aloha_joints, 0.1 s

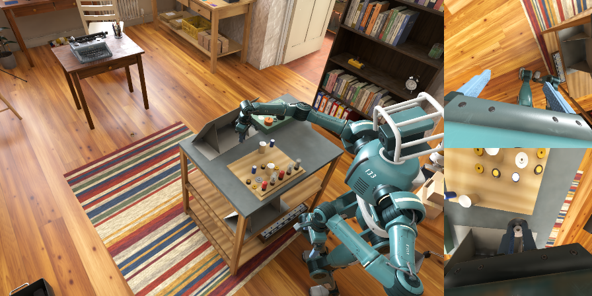R joints 93 31 -81 46 -95 99 44, 618 -315 208, 1 0 -100, 48 88 0, 17. L joints 112 67 -101 123 -78 93 -124, 367 271 208, 0 0 -100, 0 -100 0, 110. Torso joints 354. Base. Camera 770 847 1282, -3 -71 -70, -100 -1 5
[1.950, 1.164, -1.770, 2.146, -1.365, 1.623, -2.171, 1.00, 1.627, 0.546, -1.416, 0.810, -1.664, 1.729, 0.763, 0.16, 0.354, 0.000, 0.000, 0.000]

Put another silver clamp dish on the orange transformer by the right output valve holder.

[1.950, 1.163, -1.770, 2.145, -1.364, 1.623, -2.171, 1.00, 1.658, 0.668, -1.405, 0.914, -1.652, 1.779, 0.754, 0.10, 0.354, 0.000, 0.000, 0.000]
